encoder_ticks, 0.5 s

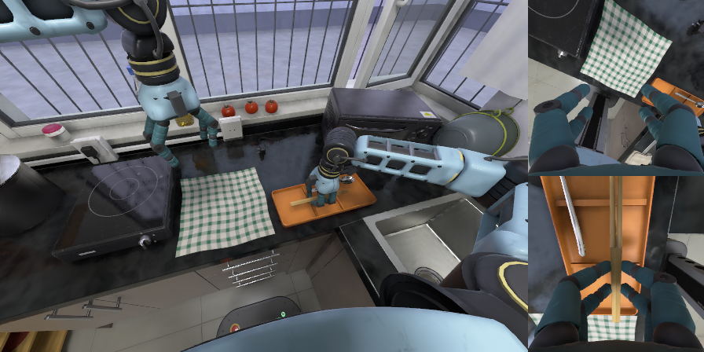R joints 73 71 -83 124 -100 85 51, 392 -264 62, 1 0 -100, -100 -3 -1, 9, tips 19 -12 130, 19 13 130, -19 12 130, -19 -13 130. L joints 135 22 -112 91 -50 88 -3, 438 61 311, 1 0 -100, 45 -89 0, 67, tips 19 41 131, 19 -42 131, -19 -42 131, -19 42 131. Torso joints 675. Base. Head -14 50. Camera 128 -20 551, 62 -16 -77, -24 -97 0
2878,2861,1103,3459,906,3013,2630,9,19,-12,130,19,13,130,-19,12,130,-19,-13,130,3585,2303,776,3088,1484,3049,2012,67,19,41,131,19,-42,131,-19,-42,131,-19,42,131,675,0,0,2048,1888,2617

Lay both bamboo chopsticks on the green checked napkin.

2902,2594,1110,3424,902,3088,2856,0,19,-3,126,19,-1,124,-19,-2,124,-19,1,124,3668,2534,650,3362,1431,2979,2275,29,19,22,131,19,-24,132,-19,-24,132,-19,24,132,676,0,0,2048,1887,2617
